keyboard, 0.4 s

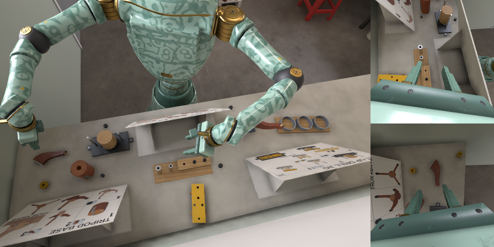R -550 747 266, -28 95 -13, -40 0 92, 50. L 39 712 243, -58 82 5, 13 3 99, 50. Base. Camera 966, 4 91 42, 100 -4 0

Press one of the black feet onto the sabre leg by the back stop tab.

R> a2 f30 w2 L> d24 f25 s2 e1 l2
